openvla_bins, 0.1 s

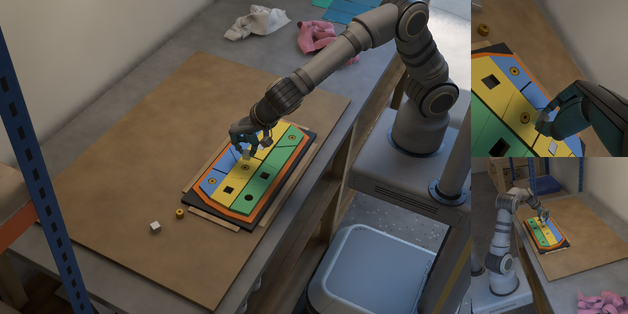R 25 -14 1274, 13 68 72, -88 -26 40, 7, tips 13 25 104, 13 51 106, 5 38 53. Base. Camera 1798, 1 -72 -69

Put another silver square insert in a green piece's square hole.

135 134 124 128 130 128 0 128 128 128 128 128 128 128 128 128 128 128 128
